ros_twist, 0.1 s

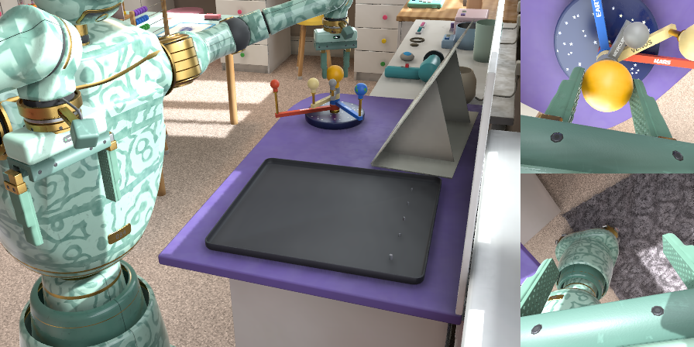R 451 -237 295, 0 0 -100, 0 -100 0, 110. L 223 787 136, 0 -1 -100, -78 -63 0, 47. Base. Camera 1030 -595 671, -55 69 -47, 80 60 -5

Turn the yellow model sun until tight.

right_twist: {linear: {x: 0.000, y: 0.000, z: 0.000}, angular: {x: 0.00, y: 0.00, z: 0.00}}
right_gripper: {position: 0.110}
left_twist: {linear: {x: -0.002, y: -0.009, z: 0.007}, angular: {x: 0.08, y: 0.02, z: -2.07}}
left_gripper: {position: 0.040}
cmd_vel: {linear: {x: 0.002, y: -0.001}, angular: {z: -0.01}}
